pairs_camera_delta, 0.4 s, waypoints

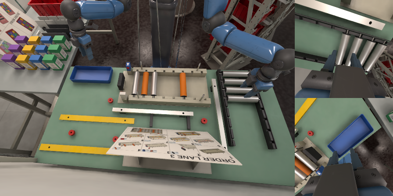R -330 -235 741, -5 58 81, -82 -50 30, 40. L 492 -36 671, 6 43 90, 0 -90 43, 47. Base. Camera 730, -6 -43 -90

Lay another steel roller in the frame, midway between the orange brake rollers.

R: position x=+0 y=+0 z=+0 rotation rx=+0.1 ry=+0.0 rz=+0.0 | L: position x=+24 y=+15 z=+20 rotation rx=+0.0 ry=+2.3 rz=+4.0 | base forward=+0 left=+0 turn_left=+0.0
